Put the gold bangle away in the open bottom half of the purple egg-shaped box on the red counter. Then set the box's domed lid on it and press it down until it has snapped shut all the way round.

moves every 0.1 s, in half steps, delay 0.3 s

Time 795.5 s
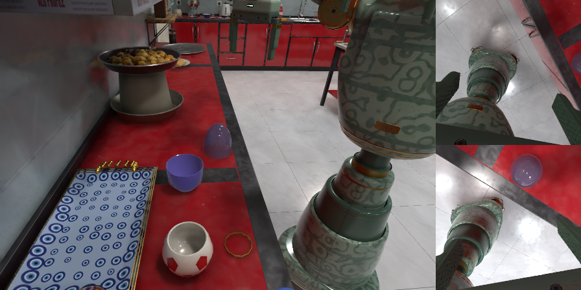C534 R522539418499600500423500564110e542457482 L567509359501600500423501564110e632472336

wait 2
R494498504497502501500
R485498509496506500500e496514518
R476498513495508502500e491524529
R466500517492510503500e487534538 L501498503
R459502523490514502500e485544546
R453508527488516501500e483556552
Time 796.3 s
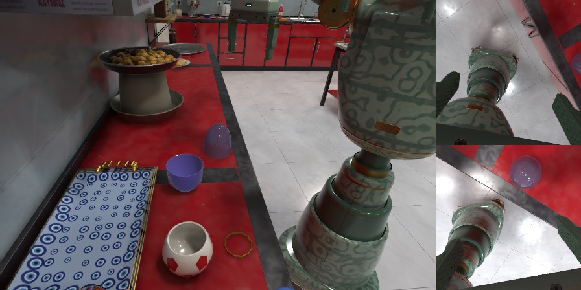C534 R520538419499600498425501566110e542459486 L567509359501600500423501564110e632473336

R448516527488518501500e480570553
R448524527488520501500e477582549
R448536522487520499500e475596544
R451546515487518499500e474604532
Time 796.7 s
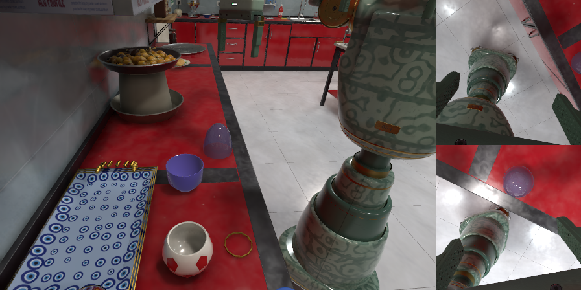C534 R510540424497599490433506574110e538472497 L567509359501600500423501564110e632472336

R454560503490518498500e471616520
R461568489491516496500e466622497
R470576471494512495500e467628480
R479578451495510497500e467624461
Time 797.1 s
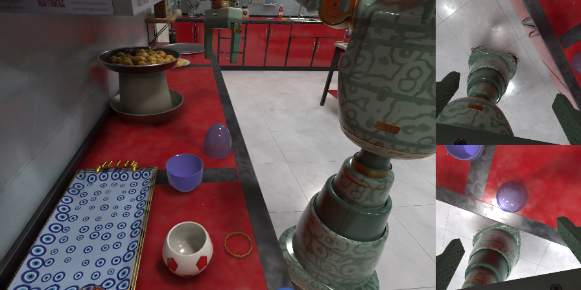C534 R499548429497598481444514582110e532494504 L567509359501600500423501564110e632472336

R486574430496506498500e470618442
R496568412e470604422
R507556395501498503500e472588403
R514544383503494508500e477576392
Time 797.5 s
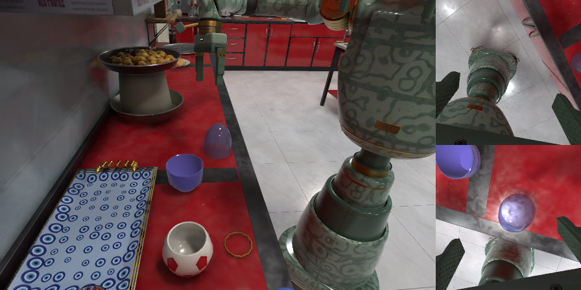C534 R493565421499597476452520586110e525521496 L567509359501600500423501564110e632472336

R522528376502492510500
R527514374502490514500
R530500377503490517500
R534488383502490519500
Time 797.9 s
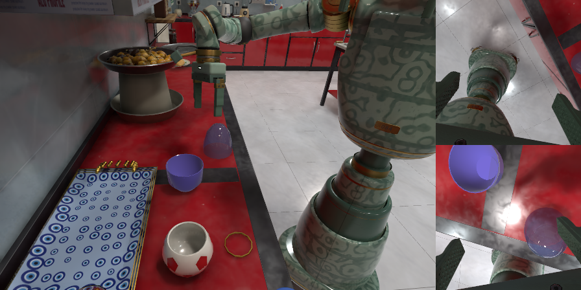C534 R494577398498597477450518585110e520538474 L567509359501600500423501564110e632472336

R536480393500490520500
R534474408500490520500
R532470420501492518500
R528472434499494517500
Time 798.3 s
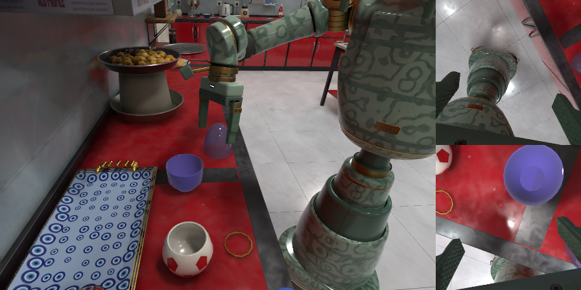C534 R501577372488597479442510581110e520542449 L567509359501600500423501564110e632472336

R523476449498496514500
R516482465498496510500
R508488482
hold
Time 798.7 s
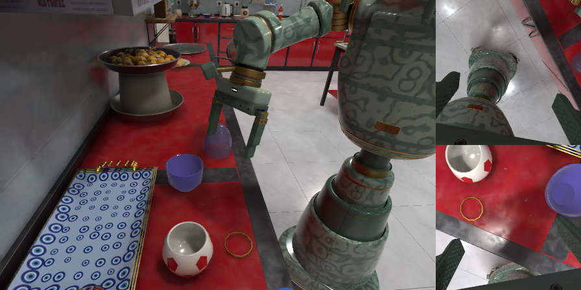C534 R507571356477595479437502577110e522540435 L567509359501600500423501564110e632472336

R502498501500500500500
R502500501
hold
R501502498500500500490
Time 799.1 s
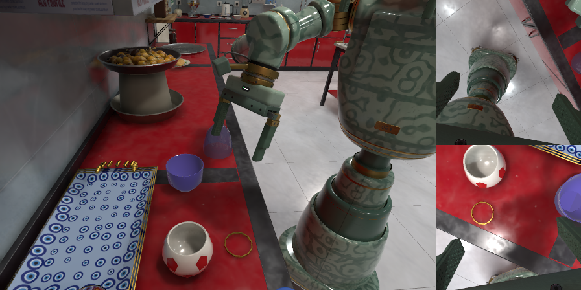C534 R509569352474594478436500577110e523540433 L567509359501600500423501564110e632472336

R502520492
R501538483500500500485
R500550476
R499556473499500502487
R502560472
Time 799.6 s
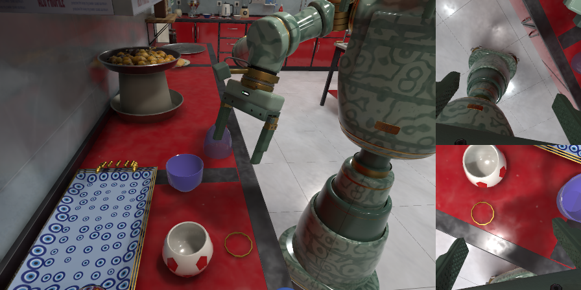C534 R509574350474594478436500577088e524542431 L567509359501600500423501564110e632472336

R501558474500500500488
R501558474
R500558471499500502487
R500558471
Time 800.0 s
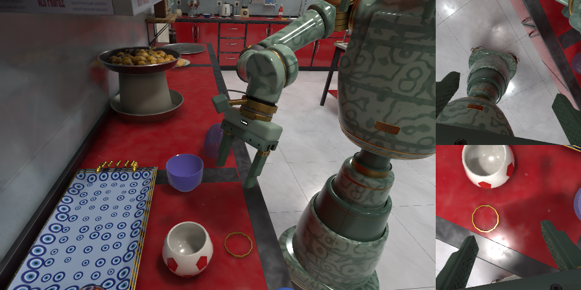C534 R509587344474594479436500577063e528547427 L567509359501600500423501564110e632472336

R502558472498500499488
R501558474
R499556473499498502492
R500548476
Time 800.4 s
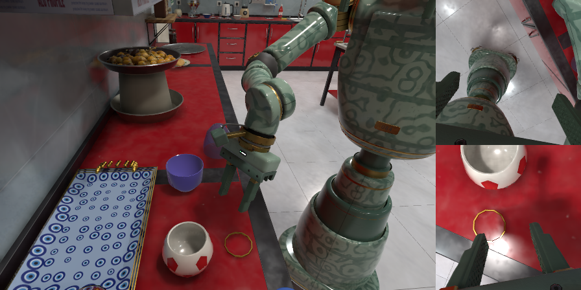C534 R508600338474594479436500577038e534550421 L567509359501600500423501564110e632472336

R500538480
R501520489
hold
hold
